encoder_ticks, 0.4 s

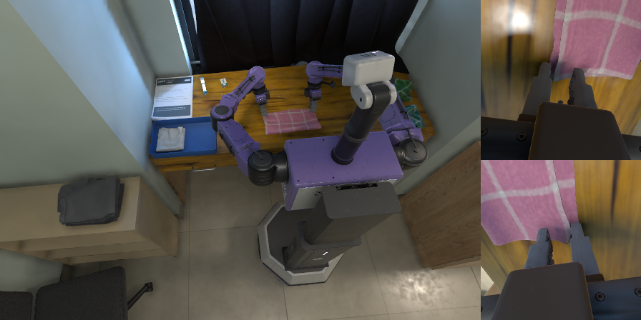R joints 105 -3 31 57 -1 -87 -36, 542 -82 22, -32 -4 -95, 95 0 -32, 24. L joints 80 32 86 66 -41 -107 -21, 544 172 24, -32 -17 -93, -95 0 33, 24. Torso joints 670. Base. Camera -342 318 1179, 47 0 -88, -8 -100 -4
3246,2019,2395,2698,2034,1058,1642,24,2959,2408,3028,2804,1581,827,1808,24,670,0,0,2048

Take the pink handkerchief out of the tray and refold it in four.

3373,2040,2372,2859,1926,1255,1625,30,2981,2492,3061,2943,1446,929,1806,32,669,0,0,2048
